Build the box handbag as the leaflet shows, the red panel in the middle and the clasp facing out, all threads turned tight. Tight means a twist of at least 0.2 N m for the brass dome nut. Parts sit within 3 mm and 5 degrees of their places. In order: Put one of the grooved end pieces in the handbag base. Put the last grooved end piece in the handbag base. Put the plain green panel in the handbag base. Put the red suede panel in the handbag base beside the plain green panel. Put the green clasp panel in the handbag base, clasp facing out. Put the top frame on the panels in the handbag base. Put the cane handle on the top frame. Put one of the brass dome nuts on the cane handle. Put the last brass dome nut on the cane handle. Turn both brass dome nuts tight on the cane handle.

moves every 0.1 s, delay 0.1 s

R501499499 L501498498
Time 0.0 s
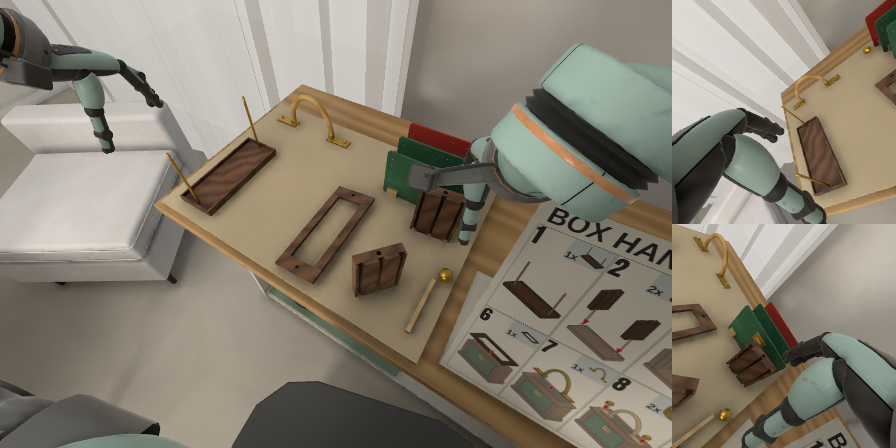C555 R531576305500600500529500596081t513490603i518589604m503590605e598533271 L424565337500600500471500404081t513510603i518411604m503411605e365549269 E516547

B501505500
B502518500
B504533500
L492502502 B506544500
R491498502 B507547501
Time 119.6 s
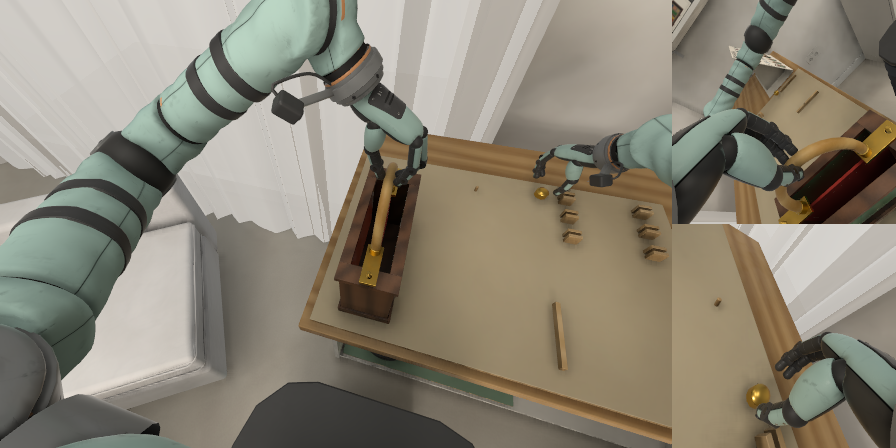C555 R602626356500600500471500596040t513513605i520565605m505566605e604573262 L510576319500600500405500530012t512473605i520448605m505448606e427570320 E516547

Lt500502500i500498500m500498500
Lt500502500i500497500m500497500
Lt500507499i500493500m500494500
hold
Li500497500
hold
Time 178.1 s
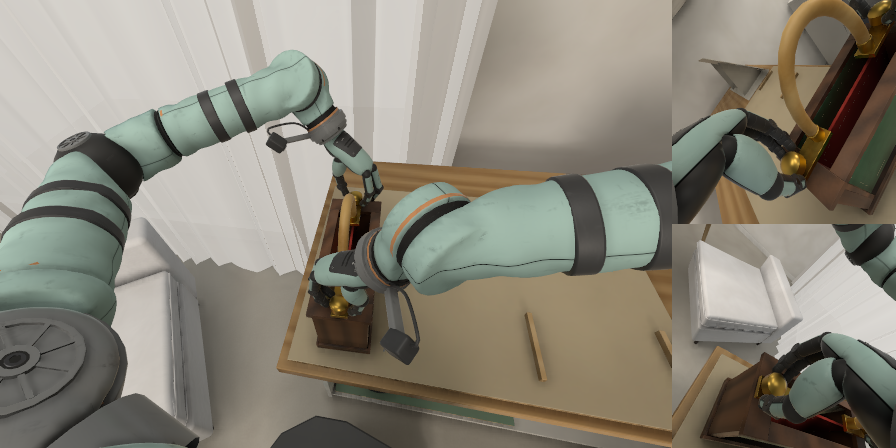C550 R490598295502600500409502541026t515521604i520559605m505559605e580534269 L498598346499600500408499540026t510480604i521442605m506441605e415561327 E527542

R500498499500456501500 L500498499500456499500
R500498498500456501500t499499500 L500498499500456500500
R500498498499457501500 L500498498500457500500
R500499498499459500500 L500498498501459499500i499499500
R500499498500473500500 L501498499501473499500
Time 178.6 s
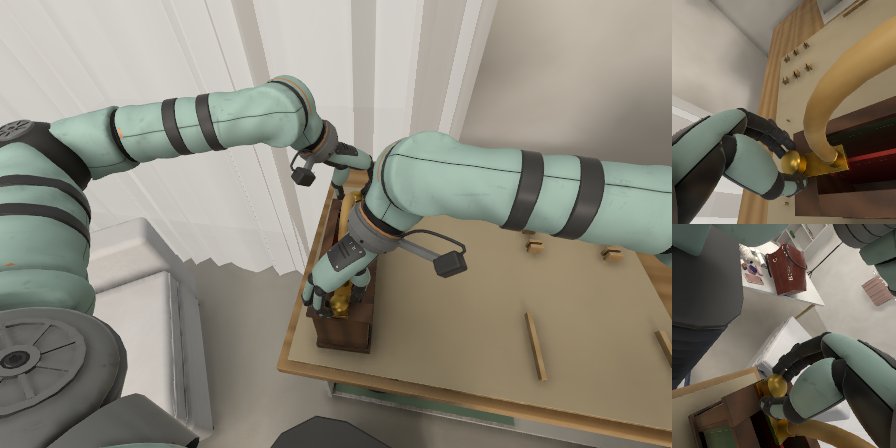C550 R490598295500600500412500453026t514520604i520559605m505559605e573552274 L498598346500600499412499453026t512480605i520441605m506441605e405553322 E527542

L501497499
hold
R501498498500500500500t499500500
hold
R500499499t499501500i500498500m500498500 Lt501498500i500501500m500503500
Rt500504500i500495500m500495500 L500499498500502500500t501495500i500504500m500505500
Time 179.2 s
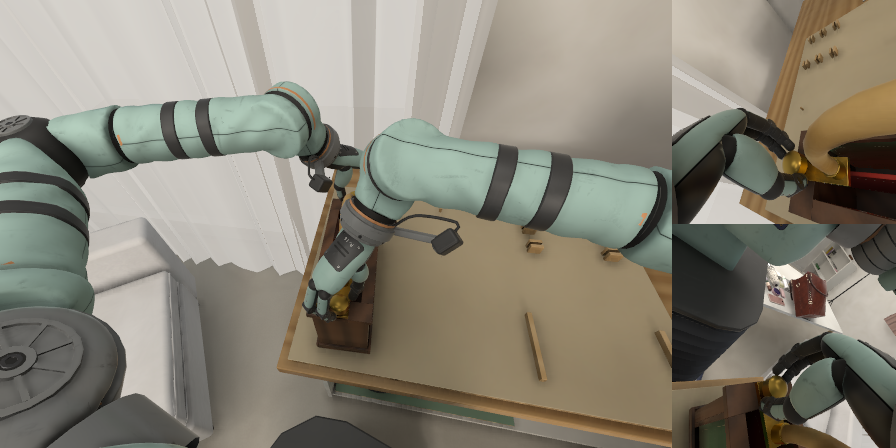C550 R490598295500600500416500445026t513520604i520559605m505559605e571553274 L498598346500600500416500445027t512480604i520441605m506441605e405553322 E527542

R501500498501501500500i500495500 L500499498500503500500m500505500
R502500498501503500500t500504500i500495500m500498500 L501498499500504500500t500498500i500504500m500506500
R502499498500504500500t500501500i499499500 L501498499500505500500i501500500m500501499
R501499499500505500500t500505499i499497499m500496499 L501499498500505500500t500494498i500502499m500503498
R501499499500507500500t501510497i499495498m500493497 L500499498500507500500t501488497i499504499m500505498
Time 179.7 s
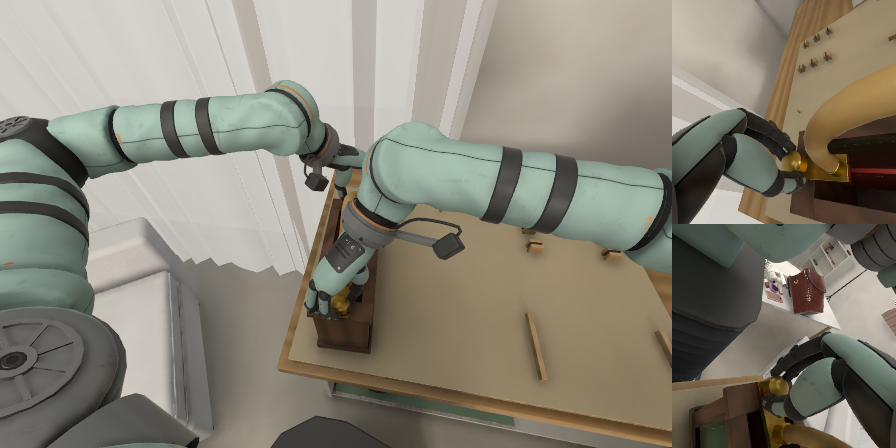C550 R491598295500600500414500448020t513523604i520555606m505557606e573553274 L498598346500600499413500451021t513478605i520444605m506445606e405553322 E527542

R501499499500522499500t501512497i499493498m500492497 L500498498500522500500t501490497
R501499500500541499500t501512497i499493498m499491497 L501498498500540500500
R502499500501550500500 L501498498500549500500m499506498
R502499500501551501500 L501498498500551500500t501490497i500505498
R502498500500549501500i498492498 L501498498500549500500t501489497i500506498m500507497
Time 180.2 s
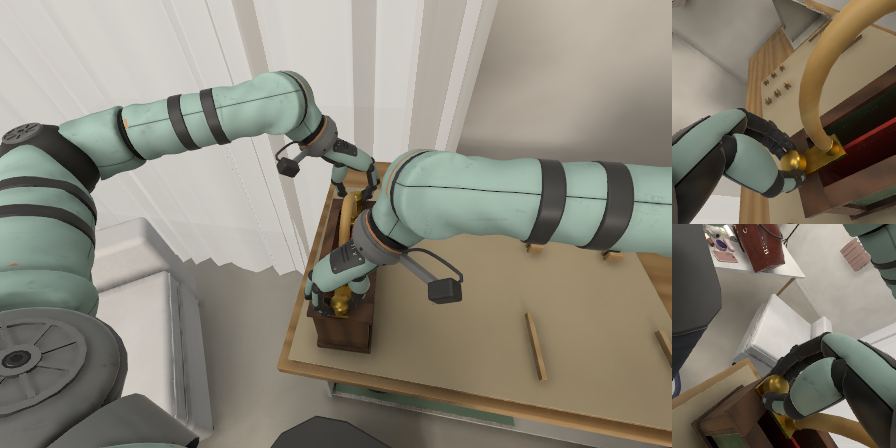C550 R490599295502600500400502501017t514525604i521554605m505556605e580545271 L498598346500600499400500503019t513476604i519444605m505445606e407556323 E527542

R502499499500547500500 L500498498500548499500t501488497
R502499499501548500500 L500498497500548500500
R502498500501550501500t498509497i499492498m500493497 L500498497501549501500t502489497i499505499
R502498500502537501500t499504499i499496499m500497499 L501498497501537501500t501495499i500502500m500503499
R502498500502518500500t500501500i500501500m500501500 L501498497501518501500t501500500i500499500m500499500
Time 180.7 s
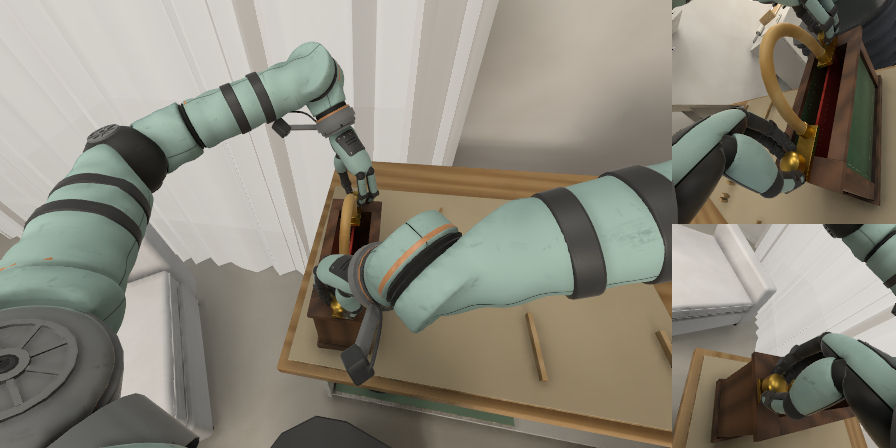C550 R490598295500600499441501581018t515525604i520554605m505555605e574527270 L498598346501600499443501582018t511476604i520445605m505445605e425561330 E527542

Rt500501500i500502500m500502501 Lt500500499i500498500m500498500
R501499499500498500500t500500499i500503500m500503501 L500498498501498501500t500500499i500497500m500497500
R501499499500484500500t499499500i500503500m500503500 L500498499500483501500t500500499i500497500
R500499499500468499500t499499500i500503500m500503500 L500499499500467501500i500499500m500498500
R500499498500459499500t499499500 L500499499500459500500t500499500
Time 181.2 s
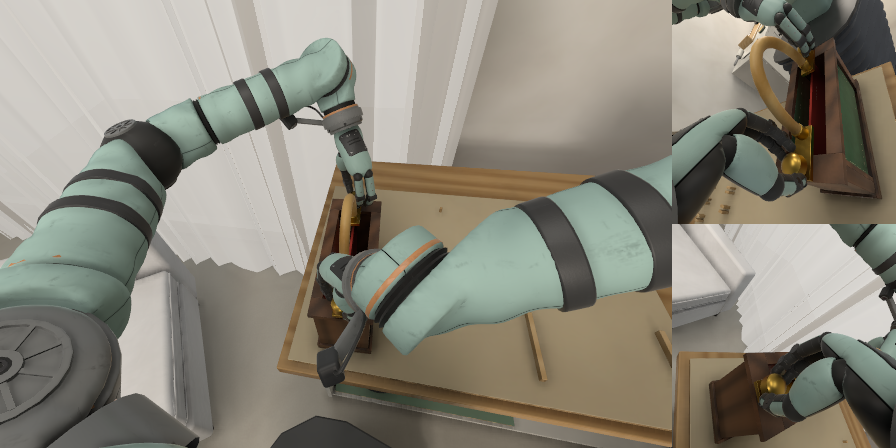C550 R491598295500600500445500584023t515522604i521558606m505557606e573527270 L498598346500600499447501585024t512480604i520442605m505443605e427561330 E527542

R500499498500456500500m500501500e516514497 L500498499500457500500i500501500
R500498499500456501500t499499500 L500498499501456500500
R500498499500456501500 L500498499501456500500m500499500
R500498499500456501500t499499500 L500498499500456499500t500501500i500499500
R500498498499456501500t499499500i499500500 L500498499500456499500
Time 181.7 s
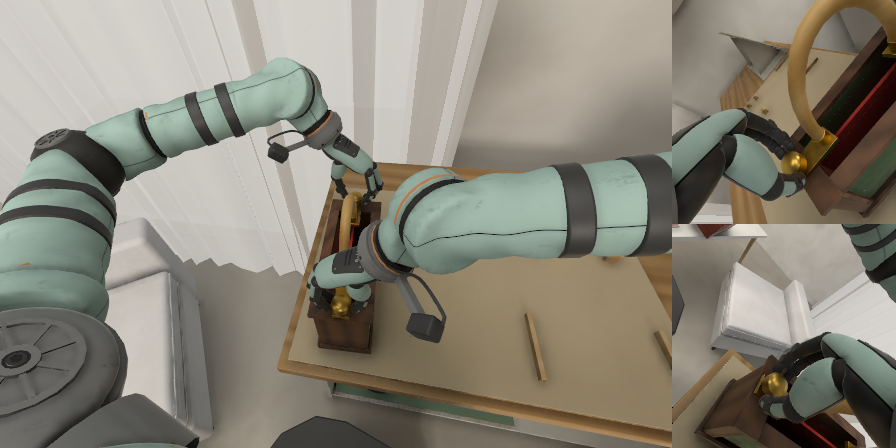C549 R491599296502600501400501509026t514521604i521560606m505559606e580542271 L498599346499600500401499511024t512479604i520443605m505441605e407557324 E527542

R500499498499456500500t499499500 L500498498500457500500
R500499498499457500500t499501500i500498500m501498500 L500498498501457500500t501500501i500499501m500501500
R500498498500471500500t499505500i500494500m501494500 L501498498501471499500t501496501i500503501m500505500
R500498498500491500500 L501498499500491499500
R501499499500502500500t500505500i500494500m500497500 L501498499500502500500t500495500i500506500m500505500
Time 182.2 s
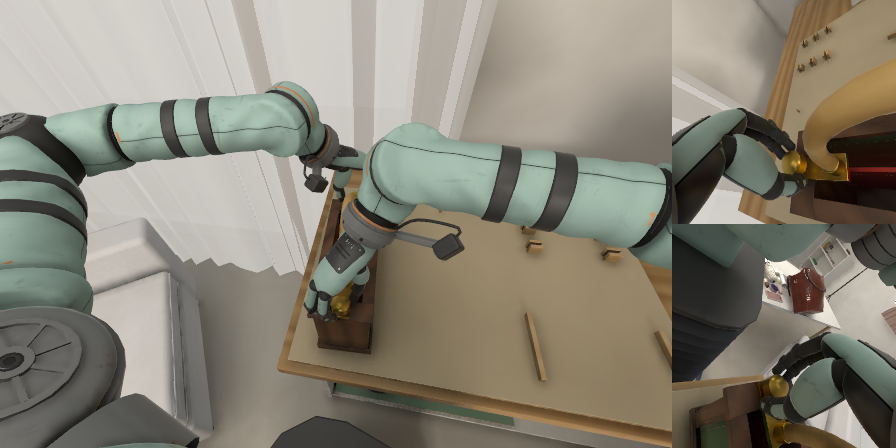C549 R491599295500600500416500446024t513521604i520558606m506557606e572551274 L498598346500600500415500448024t512479605i520442606m505442605e405552322 E527542

R501499499500504500500t500501500i500498500 L501498499501505500500t500500499i500507500
R501499499500505500500t500506499i499496499m499495498 L500498498500505500500t500496499i500502499m500501499
R501499499500506500500t501511497i499494498m499493497 L500499498500505500500t501490497i499504498m500503498
R501499499500519499500t501514495i499493497m500491496 L500499498500519500500t502485496i499506497m500505497
R501499499501538499500t501513496 L500498498500538501500t502485496i499508498m500506498
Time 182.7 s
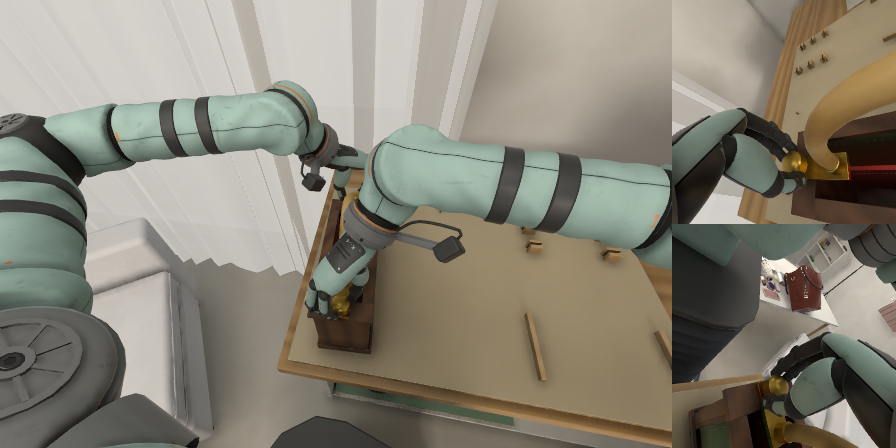C549 R491599295500600500411500455018t513524605i520554606m505556606e575550273 L498599346500600500409500458019t512477604i520445606m505446605e405552322 E527542

R501498500501549500500t501512496m500492497e521467489 L501498498500547500500
R501498500501551501500 L501498498500550499500m500507498
R501498500501549501500i498493498 L500498498500549499500
R502498499500545501500 L500498497500546500500
R502498499500544500500 L500498497501545500500
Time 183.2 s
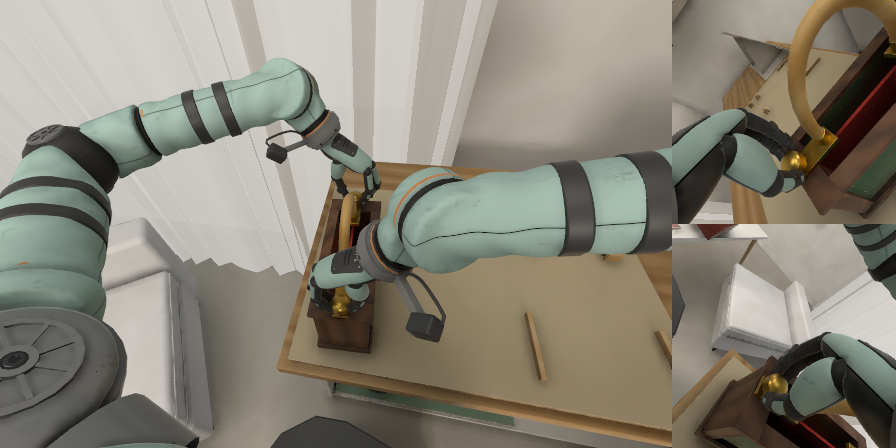C550 R490599295501600500409501541018t514525604i521555605m506555605e577526268 L498598346501600499410501543018t512476604i521445606m505445605e415559327 E527542

R502498500500547500500 L501498497501547501500
R501498500501543501500t499507498i499495499m500495498 L501498497501543501500t502492498i499505498m500504498
R501498500502526501500t500502500i500499500m500499500 L501498497500526501500t500498500i500501500m500501500
R501498500502510500500t499500500i500501500m500502500 L500498498501509501500t499500500i500498500m500498500
R501498499501501500500t500500499i500502500m500503500 L499498498501500501500t499500499i500497500m500497500
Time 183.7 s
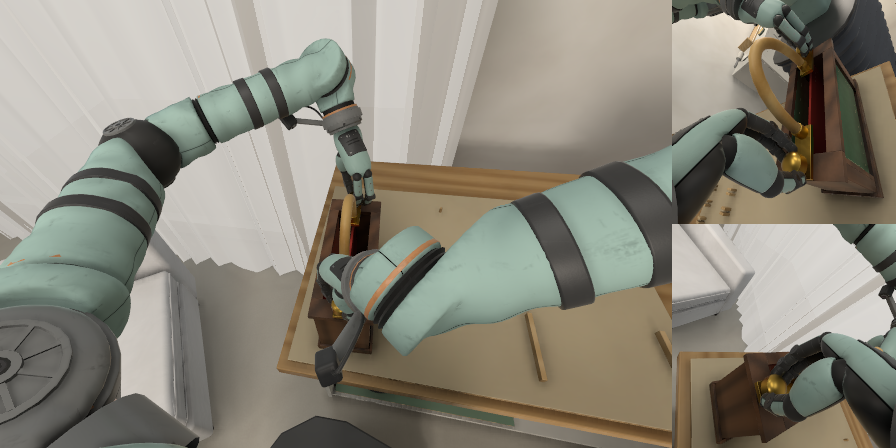C550 R491599295500600499452500588019t515523604i520554605m506554605e569521269 L498598346501600499455502589019t512478605i520446605m505446605e428560331 E527542

R501498499500491500500t500500499i500503500m500503500 L500499498500490501500t500500499i500497500m500497500
R500499499500474499500t500499500i500503500m500503500 L501499499500474501500t500501499i500497500m500497500
R500499498500461499500 L500499499500462501500t501502500i500497500m500497500
R501499498500458500500 L499498499500458500500
R500498499500458501500t499500500e518521500 L500498499501458500500
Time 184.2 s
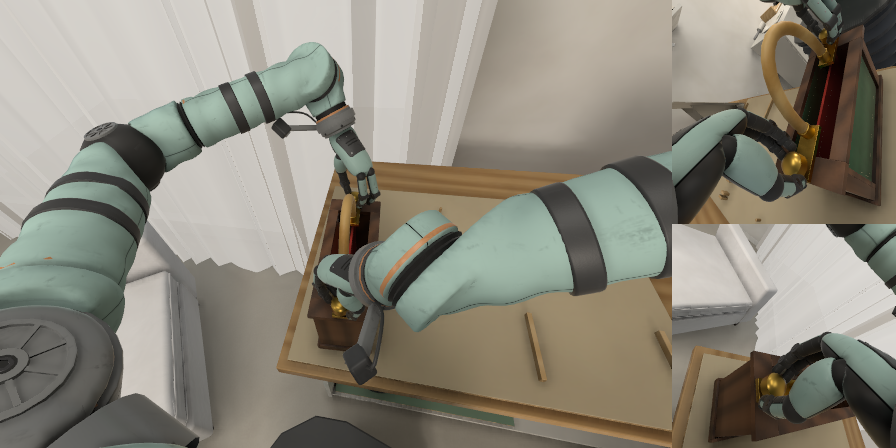C550 R491599295501600500426501567025t515521604i521558605m506559605e574524268 L498598346500600499428500570026t511481604i521442606m505442605e420560329 E527542

R499498499500458501500e517544506 L500498499501457500500t501500500i500499500
R501499499499457501500 L500498499500456500500
R501498498499456501500t499499500 L500498499500456499500
R500498497500456501500 L501498499500457499500i500501500
R499499498500456500500t499499500 L500498498500457500500
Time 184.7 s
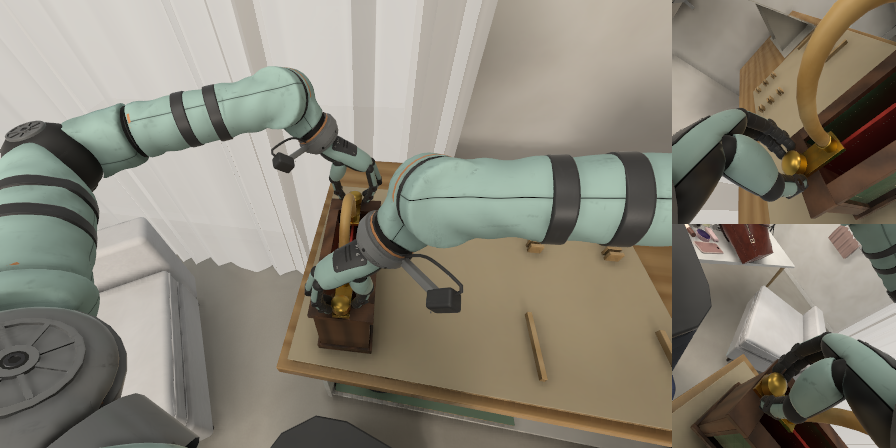C550 R491598295501600500400501493026t514521604i521559605m506559605e579543271 L498598346499600500400499494028t512481604i521440606m505441605e406554323 E527542

R500499498500461500500 L500498498501462500500
R500499498500478500500 L500497499501478499500
hold
hold
hold
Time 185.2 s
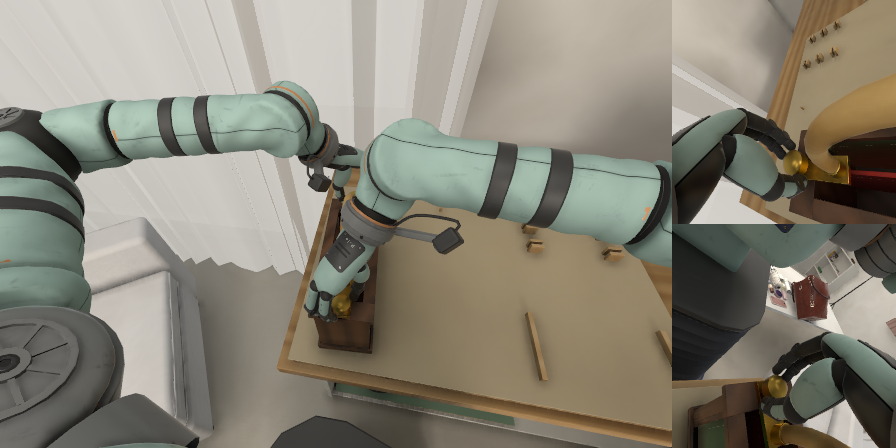C550 R491598295499600500418499443027t513520604i521559605m506559605e571551274 L498598346500600500417500445027t512481604i521441605m505441605e405550322 E527542

hold
R500498499500502500500t500503500i499496500m500496500 L501499498500502500500t500497500i499505500m500504500
R500498499500504500500t500505500i499495500m500495500 L501499498500504500500t500496500i499506500m500505500
R501499499501504500500i500495500m500495500 L500498499500505500500t500496500i500506500m500505500
R501499498501504500500t500499500i500495500 L500498499500505500500t500499500m500505500
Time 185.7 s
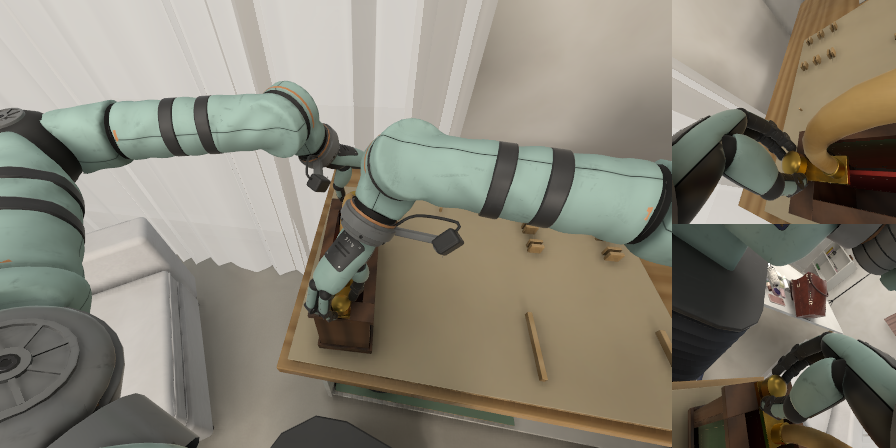C550 R490598295500600500416500446021t513522604i520556606m506556606e572551274 L498598346500600499414500448022t512479604i520445606m505444605e405550322 E527542

R501499498500505500500t500503499i500498499m499497499 L500499498500504500500i500502499m500501500
R501499499500508500500t500509498i499496499m499495498 L500499498500507500500t501495499i499505499m500502499
R501499499500524499500t501514496i499495498m499493497e514488494 L500499498500524501500t501490498i499507498m500504498
R501499500500542499500i499494498 L500499498501542501500t501487496i498509497m500506497
R501499500501550500500i499493498m500492497 L500498498500550500500t501488497
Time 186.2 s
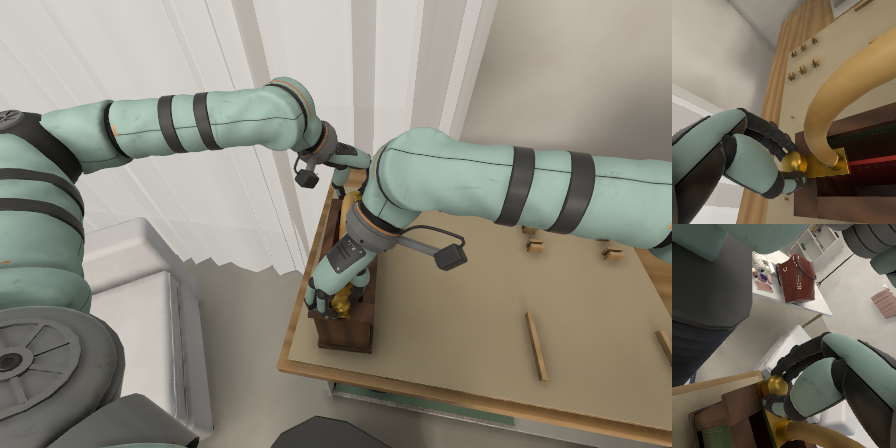C550 R491599295501600500404501474018t513524604i520554605m505555605e578545272 L498598346499600499403499476019t513477604i520446606m505446605e405552322 E527542

R501499500501551500500e502444489 L500498498500550499500t501488497i499510497m500507498
R501498500501546501500e485435489 L500498498500546499500t502488497
R501498499500541501500i498492498e483458493 L500498498500542500500
R502499498500541500500e496499502 L500498498500542500500
R502499499501546500500 L501498498500546500500
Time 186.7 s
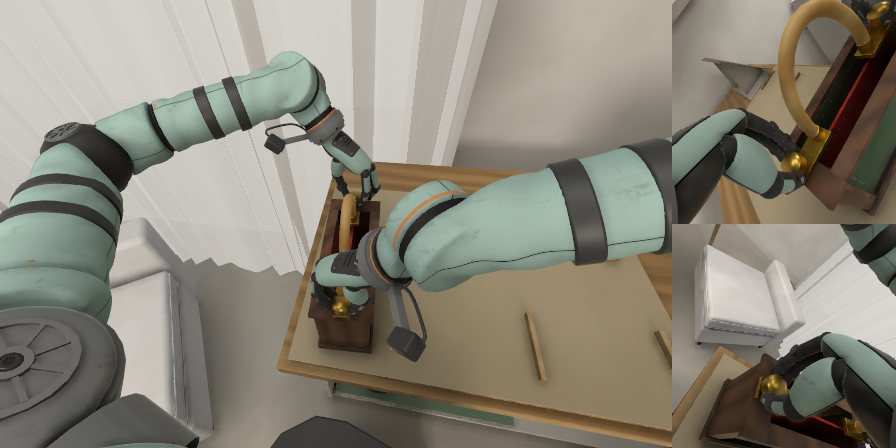C549 R491599295501600499418502558018t514524604i520554605m506555605e575524268 L498598346501600499420501560018t511477604i521447605m505447605e419559329 E527542

R502498500501541501500t499507499i499496499m500496499 L502498498501540501500t502492498i499504499m500503499
R501498500501524501500t500501500i500499500m500499500 L501498498501523501500t500499500i499500500m500499500
Rt500500499i500501500m500502500 Lt499500500i500499500m500498500
R500498499501500499500t500500499i500502500m500503500 L500498498501499501500t498501500i500498500m500497500
R501499499501489499500t500499500i500503500m500503500 L501499498500489501500t499501500i500498500m500497500
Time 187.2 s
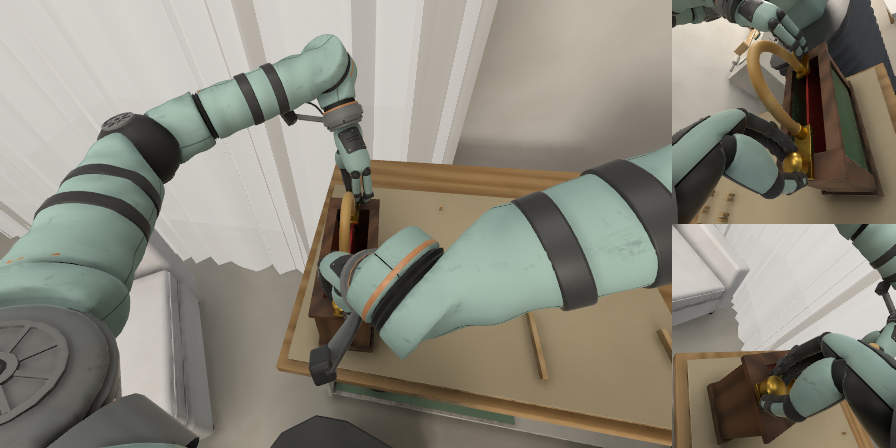C550 R491598295500600500454500589021t514521604i520554605m506555605e569521269 L497597346501600499456501590021t512479605i521446606m505446605e428558331 E527542

R500499498500472500500i500503500m500503500 L501499498500472500500t499502500i500497500m500497500
R501499498499460500500 L500498499500461500500t500502499m500497500
R501499498499458500500 L500498499500458500500
R500498499500458500500i500502500m500501500e514522501 L500498499500457500500
R499497500501457501500 L499498499500457500500t500499500i500498500m500499500
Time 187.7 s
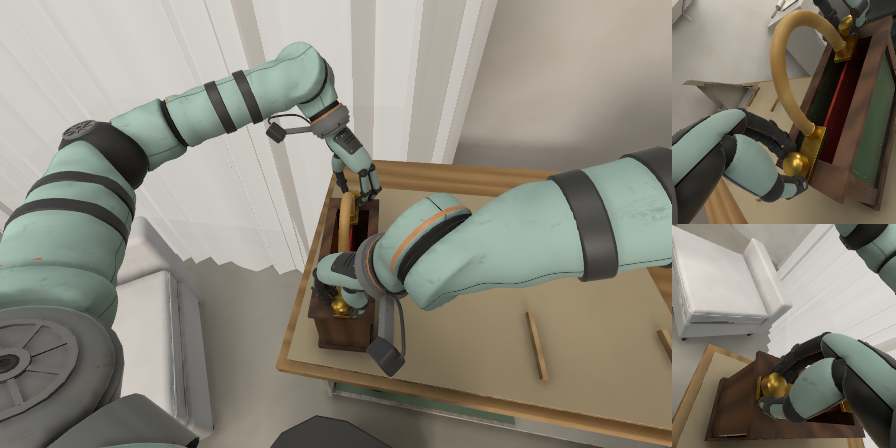C550 R491598295502600500412502547026t514520604i520558605m506558605e578528268 L498598346499600499413500549027t511482604i521443606m505442605e413557326 E527542

R500498499500457501500 L500498499501457500500t501499501
R501499498499456501500t499500500 L501499499501456499500i499499500
R500499498499456501500 L501498499500456499500
R500499498500456500500 L500498498500456499500
R500499498500464500500t499504500i500495500m500496500 L500497498501464499500t501495500i500506500m500505500
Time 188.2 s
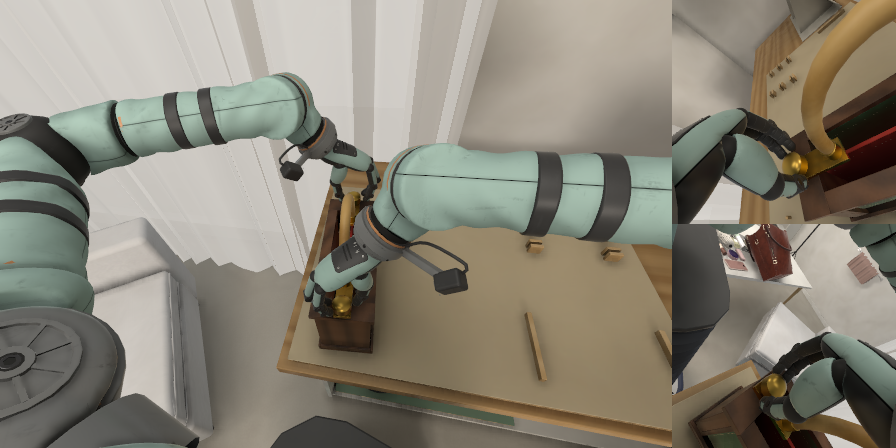C550 R491598295500600500403500474027t514520604i520559605m506559605e577547272 L498598346499600499403499476028t512481605i520441606m505441605e405551322 E527542

R500498498500483500500t499505500m500495500 Lt501494500
R500499498500498499500i500494500m500495500 L500498499500499500500t500499500i500507500m500505500
R501499498500504499500t500499500i500494500m500495500 L501498499500504500500i500507500m500505500
R501499499501505500500t500504499i499498499m500499499 L501498498500504500500t500497499i500503499m500501499
R501499499501505500500t501510497i499497498m500497498 L500499498500505500500t501490498i499504498m500502499
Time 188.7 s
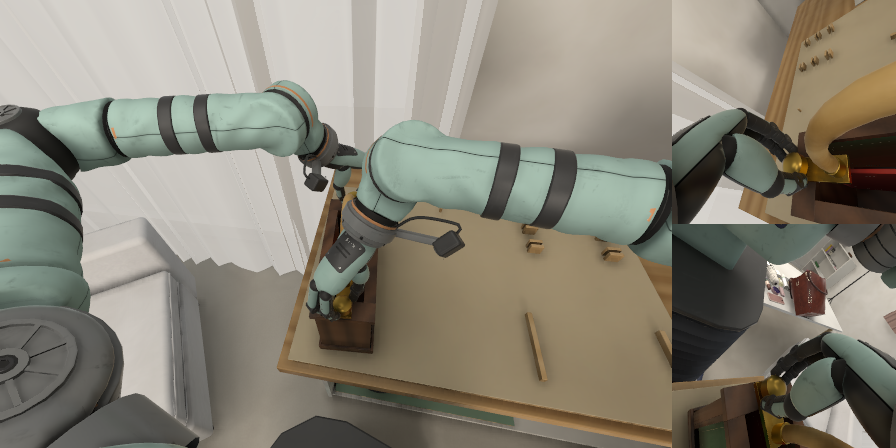C550 R491598295500600500415500448021t513521605i521554606m506555606e572550274 L498598346500600500413500450021t512480605i521447606m505447606e405550322 E527542

R501499499500512500500t501515496i499495498m499494497 L500499498500512500500t502485496i499505497m500504498
R500499499500530500500i499494498 L500499498500530500500t502484496i498507498m500506498
R500499500500545500500e522471489 L501498498500545500500i499508498
R501498500501551500500i499494498 L501498498500550500500
R501498500501550500500e500445489 L501498498500550500500
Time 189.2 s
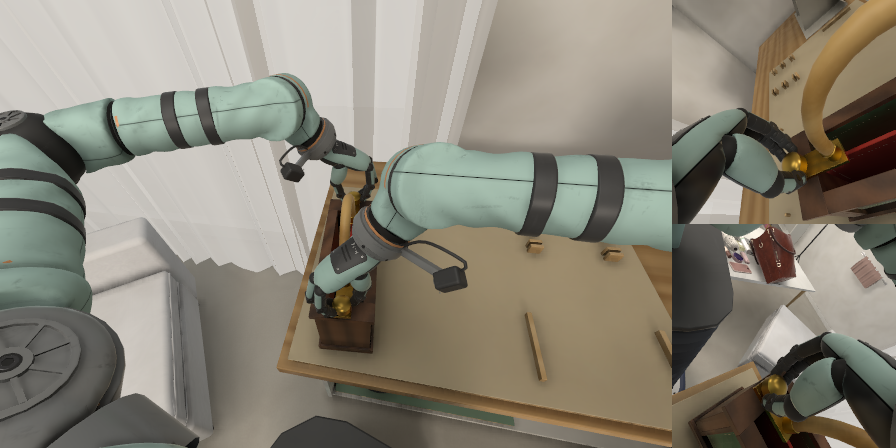C550 R491599295501600500401501489018t513524604i520554605m505555605e579544271 L497598346500600499400500491018t513478604i520447606m506447605e405552323 E527542

R501498500500545501500 L501498498500546499500
R501499499500541501500e489477498 L501498498500543499500
R500499499500544500500 L500498498501545500500
R501498500501548500500t500511497i498495499m500495498e481497507 L501498498501547501500t501487497i498506498m499505498
R500497500502535500500t500505499i499498500m500498500 L501498498501534501500t500495499i499503499m500502499
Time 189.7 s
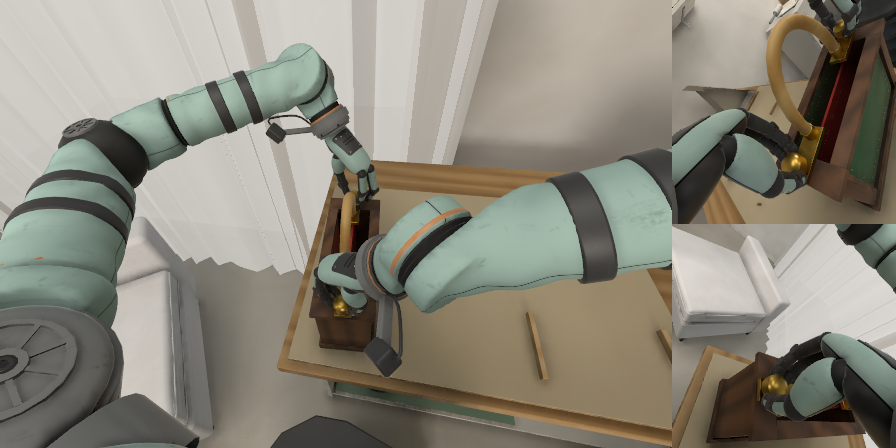C550 R491598295501600499428501569018t513524604i521554605m505554605e574523268 L497597346501600499430501572018t513478605i521447606m506447605e420558329 E527542

R500498500501516501500t499500500i500501500m500501500 L501498498501516501500t499500500i500499500m500499500
R500499499500504500500t500499500m500502500 Lt500501500m501498500
R501499498500497500500i500502500m500502500 L501498499501497501500t500501500i500498500m500497500
R501499498500482500500t501499500i500502500m500503500 L500499499500482501500t500501500i500497500m500497500
R500499498500466500500i500502500 L500499499500466501500t500503500i500496500m500496500
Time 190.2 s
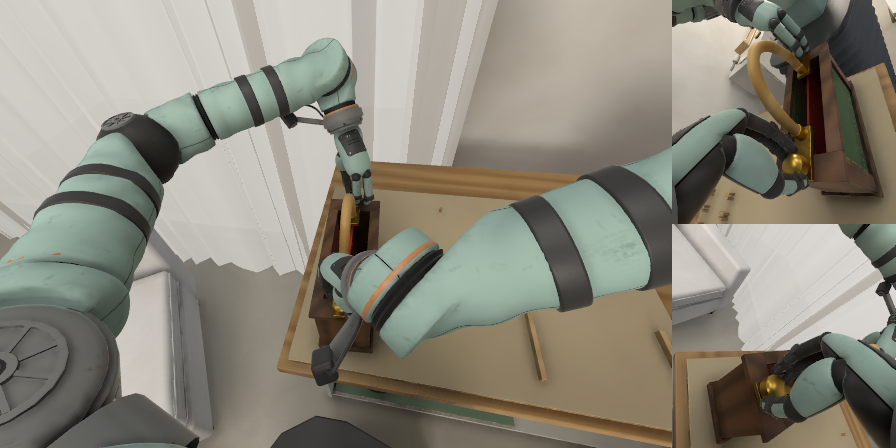C550 R491598295500600500452500588022t513521605i521556605m505556605e570523270 L498598346501600500454501589022t513481605i521446606m506445605e428558331 E527542

R500499498500459500500 L500498499500459500500t500503499
R500498498500458500500t500499500 L500498499500458500500
R500498499500458500500 L499498499500458500500t500499500i500498500m500499500
R500498500500457501500 L500498499501457500500t500498500
R500498499499456501500 L501499499501456500500t500497500
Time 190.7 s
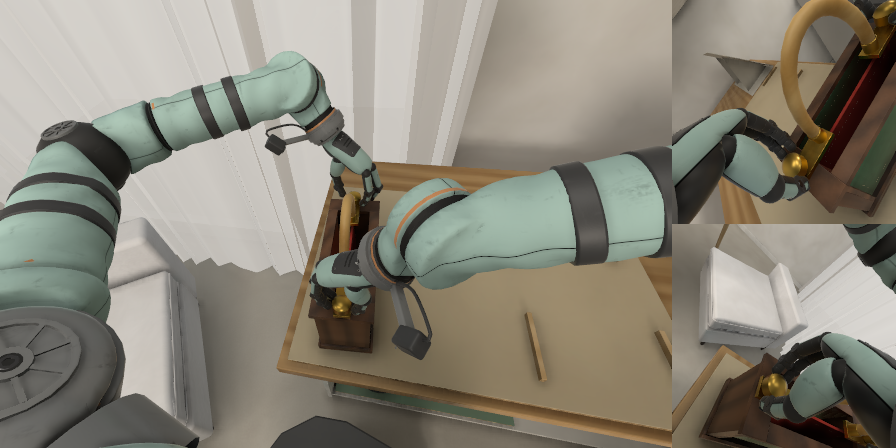C550 R491599295502600501403502526026t514520605i521558605m505558605e580534269 L498598346499600500404499528029t513483604i521441606m506441605e409555324 E527542

R501498498499456501500t499500500i499501500m500501500 L501498499500456499500
R500498498499456501500 L500498499500456499500
R500499498500457500500 L499498498500457499500
R499499498500470500500 L500497498501470499500
R500498498500487500500
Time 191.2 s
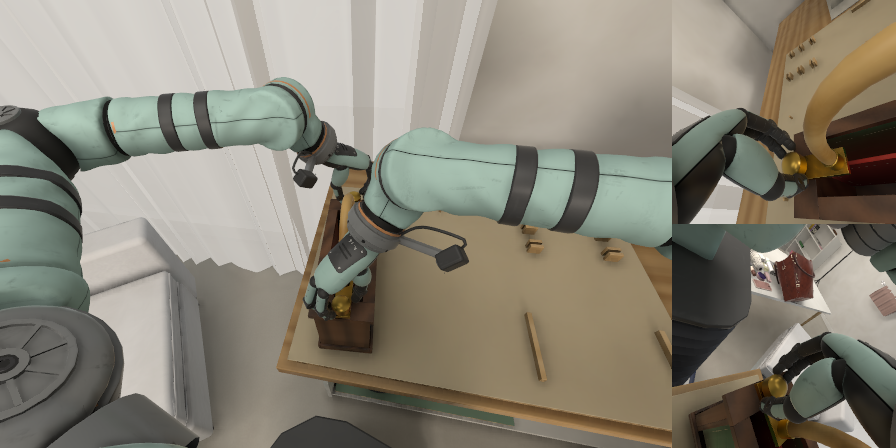C550 R491598295500600500415500448027t513520605i520559605m505559605e572550274 L497598346500600499413500450027t513481604i521441606m506441605e405549322 E527542

L501498499500498500500
hold
hold
hold
R500499499500501500500t500505500i500497500m501497500 L499500499501499500500t500497500i499506499m500504500
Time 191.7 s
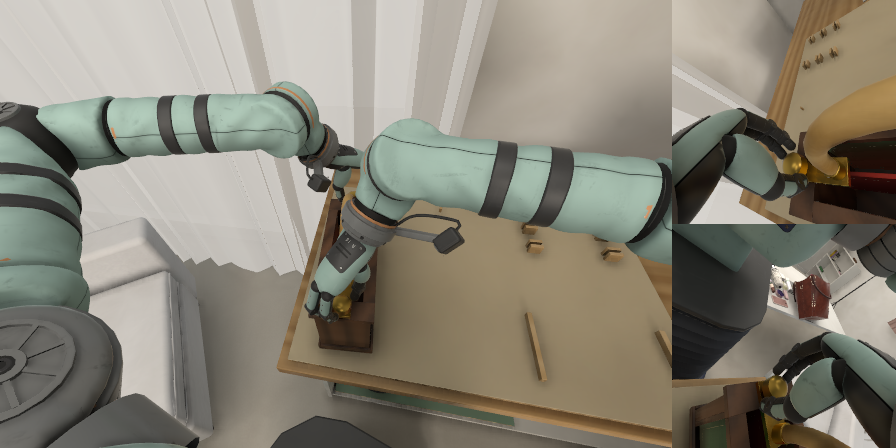C550 R491598295500600500418500443027t513520605i520559605m505559605e571550274 L498598346500600499416500445027t513481604i521441606m506441605e405549322 E527542

R501500499t500506500i500496500m501496500 L499500499t500495500i499507499m500505500
R502500498500503500500i500496500m500496500 L499499499500501500500m500505500
R502499498500504500500t500500499i500495500m500501500 L500499499500503500500t500498500i500499500m500505500
R501498499500504500500t500503499i500499500m500499500 L500499498500504501500i500501500m500501500
R501499499500508500500t501508498i499498499m500496499 L500499498500507501500t500493498i499504499m500502498
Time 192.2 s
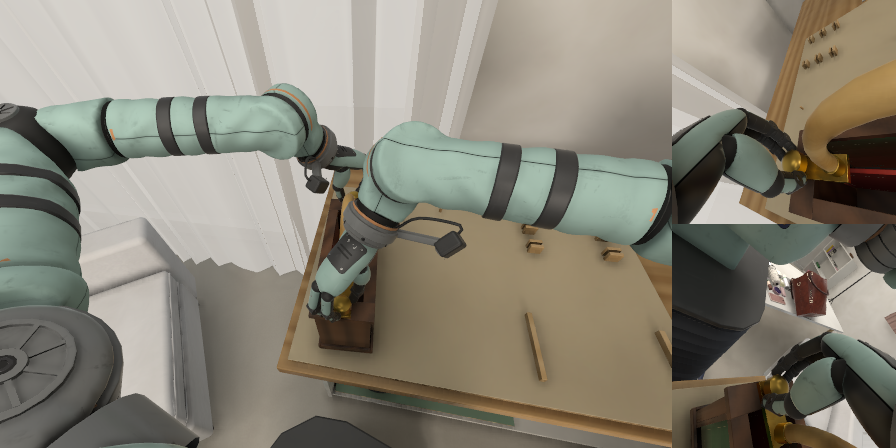C550 R491599295500600500415500447021t513524604i520555606m505558605e572550274 L497599347501600500415500447020t513478605i520444605m506446606e404549322 E527542

R501499499500525500500t501510497i499496498m500494498e516490494 L500499498500524500500t501489497i499507498m499505497
R500499499500542500500t501510498 L500499498500542500500t501488497i499508498m499506498
R501498500501549500500i499494499m499493498 L501498498500549500500m500506498
R501498501501550500500t500511497m499493498 L501498498500550500500i499508498
R500498500501546500500i499492498m499492497e486434488 L500498498500546499500
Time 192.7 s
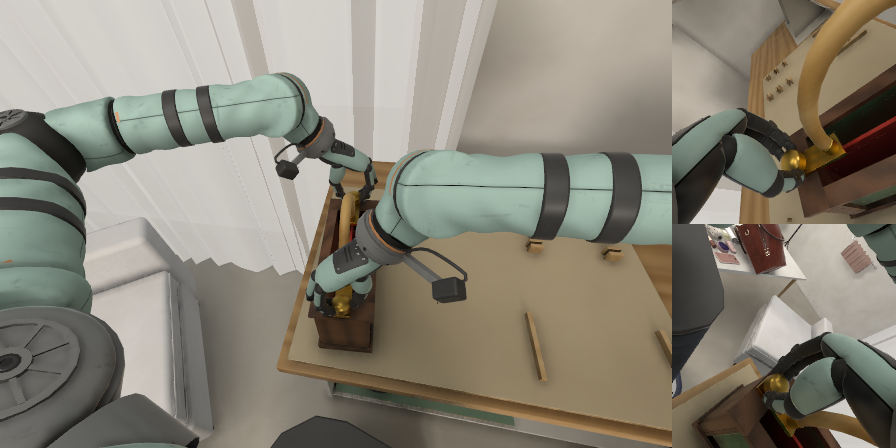C550 R491599295501600500400501499018t514526604i520556605m506558605e580540270 L497599347499600500400499499018t512476604i520445605m505446605e406552323 E527542

R501498499500540501500t498511496e481449491 L500498498500541499500t502489497
R502499499500540500500e492488499 L500498498500541500500
R502498500501546500500m500494498 L500498497501545501500
R502498501502543501500t499507498i499496499m500496499 L501498497501542501500t502493498i499504499m500504499
R501498501502526501500t500502500i500499500m500499500 L501498497501525501500t500499500i500501500m500501500
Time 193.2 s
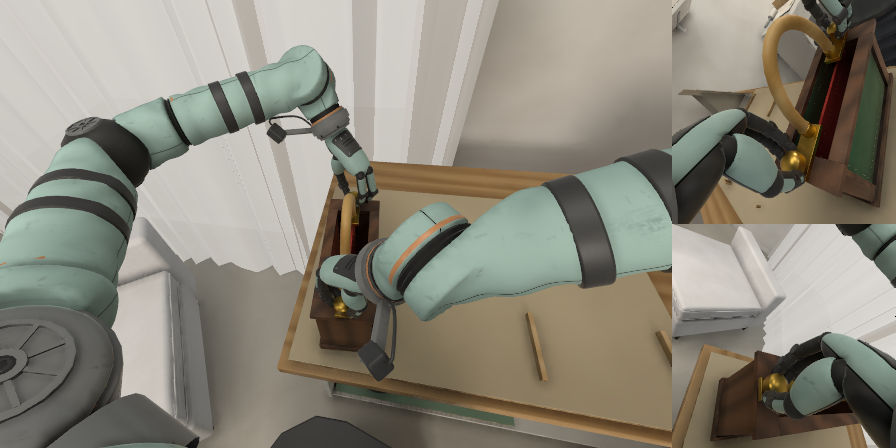C550 R492599295501600498433502574018t514526604i521555605m505556605e573522268 L497599346501600500433501574018t511476604i520445605m505446605e421558329 E527542

R500498500t500501500i500501500m500502500 L500498498501509501500t500499500i500498500m500498500
R500498499501500499500t501500500i500502500m500503500 L500498498500500501500t499500500i500497500m500497500
R500498499500491499500t500500499i500503500m500504500 L500499498500490501500t500500499i500497500m500497500
R501499499500474500500t500499499i500503500 L500499499500474501500t500501499i500497500m500497500
R501499498500462500500i500502500m500501500 L501498499500462500500
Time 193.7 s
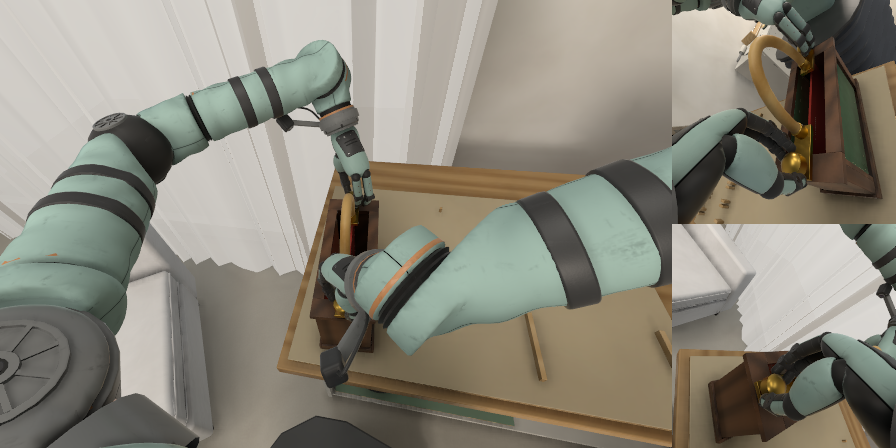C550 R491599295501600500442501581024t515522604i521558605m505559605e573522268 L497599346500600500441500581024t511480604i520443605m505443605e422558329 E527542

R501499498500459500500m500499500e514506497 L501498498501459500500e482500495
R499498499500459500500t500499500e515522502 L500498498501459500500e472491489
R499498500500459501500t499498500i499500500 L499498499501458499500
R501499499499457501500 L499499499500457499500
R501498499499456501500t498499500m500501500 L500498499500456499500t501500501m500499500
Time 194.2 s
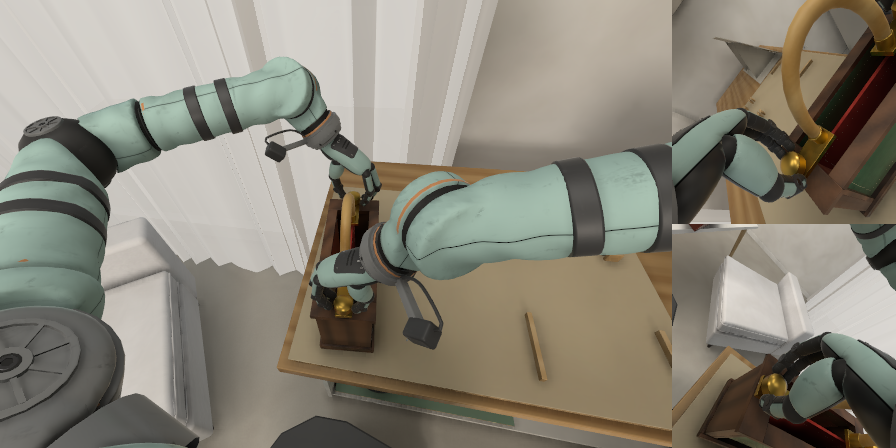C550 R491599295502600500403501525025t515521604i521559605m505559605e579531269 L497599346499600500403499524026t511480604i520441605m505442605e409554325 E527542

R500499498500456501500 L501498499500456499500
R500499497500456500500 L500497498500457499500
R500498497500461500500t499502500i500497500m500497500 L500497498501462499500t501497500i500503500m500503500
R500498498500479500500t500503500i500495500m500496500 L500497499501479500500t500494500i500505500m500505500
R500499499500496499500t500503500i500495500m500496500 L501498499500496500500
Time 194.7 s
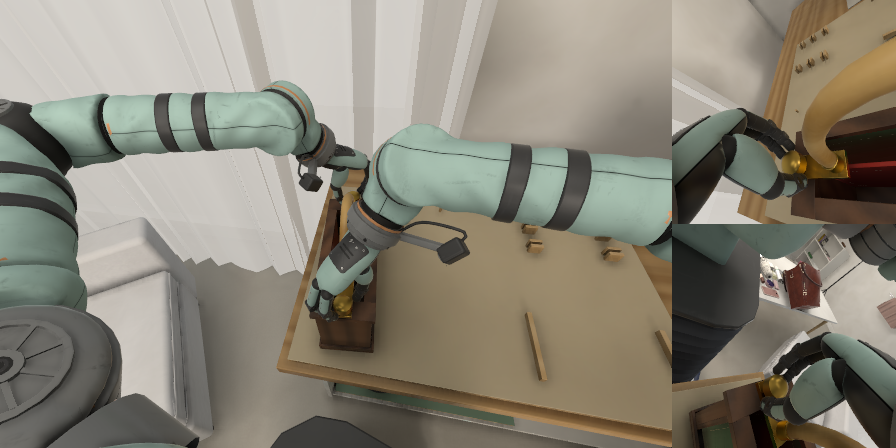C550 R491598295500600500415500447026t513521604i520559605m505559605e573550274 L497599346500600500415500447026t512480605i520442605m505441605e404547322 E527542

R501499499500503499500t500503500i500495500m500496500 L502499498500503500500t500500499i500505500m500505500
R501499498500505500500t500499500i500499500m501500500 L501499498500505500500t500501500i500499500m500505500
R501499498500505500500t500504499i499497499m500498499 L501499499500505500500t501494498i500502499m500501499
R501499499500509500500t501509498i499495498m500496498 L500499498500509500500t501487497i499504498m500502498
R500499499500526500500t501512497i499493498m500494498 L500499497500526500500t502485496i499506498m500503498
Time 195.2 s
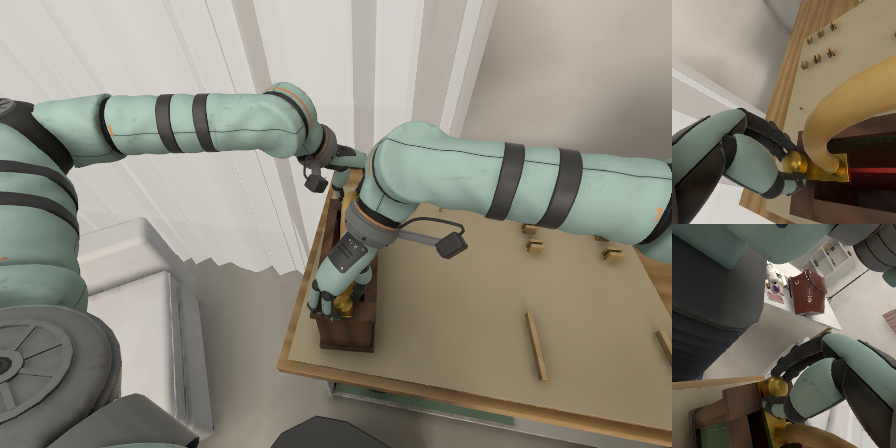C550 R491598295500600500414500449020t513523604i520555605m505557605e574550274 L497599347500600500414500449020t512478604i520445605m505446605e404548321 E527542

R501499500501543499500m500494498e523476489 L501498498500543501500t501489498i500505499
R501499500501550500500t501511497m500493498 L501498498500550500500i500506499
R501499500501550501500i499493498 L501498498500550499500t502488497m500505498
R501498500500545501500e484436489 L501498498500545499500t502487496i499507498m500506498
R502499499500540500500t499511497i498493498m499494498e482452492 L501498498500541500500t503486496
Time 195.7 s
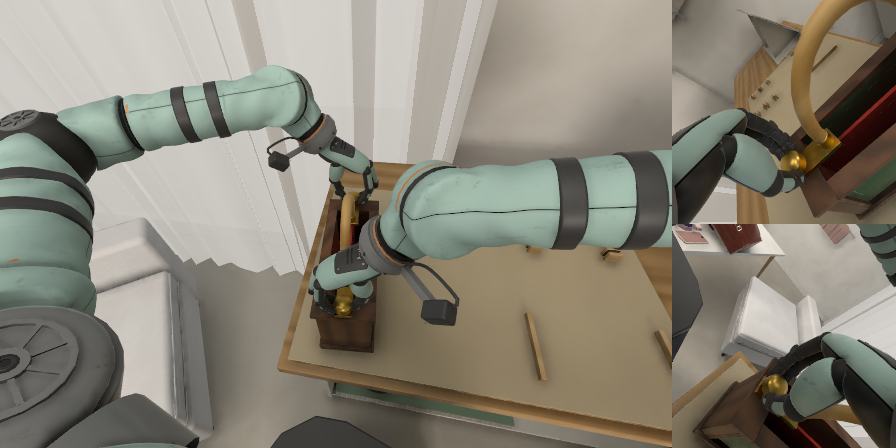C549 R491599295501600500404501528018t514524604i521554605m506555605e577525268 L497599347500600500404500528018t512476604i520445605m505446605e411554325 E527542

R502499498500540500500e492491500 L500498497501541500500
R502498499501546500500 L501498497501545501500
R502498500502541500500t500506499i499496499m500497499 L501498498501541501500t502492498i499504499m500504499
R500498500502524501500t500501500i500499500m501500500 L500498497500524501500t500499500i500501500m500501500
Rt500500499i500501500m501501500 Lt499501500i500499500m500499500
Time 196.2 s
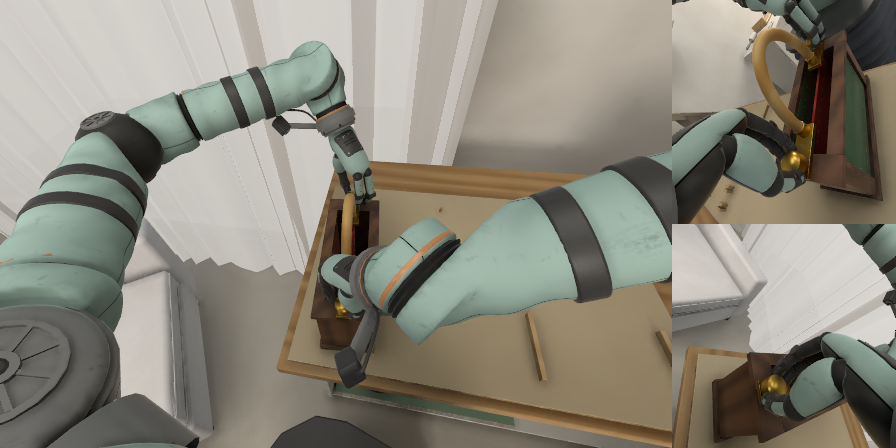C550 R492598295500600500445501584019t514523604i520554605m505555605e570521268 L497599346501600500446501584018t512476604i520445605m505446605e424557330 E527542

R500499500500500499500t500500499i500502500m500502500 L500499498501500501500t499500500i500498500m500497500
R501499499500489499500t500500499i500503500m500503500 L500499499501489501500t500500499i500497500m500497500
R500499498500472500500 L500498499500472501500t500501499i500496500m500496500
R501499498499461500500 L500498499500461500500i500498500m500498500
R501499498499459500500e515507497 L500499499500459500500t500501500i500499500e480500494
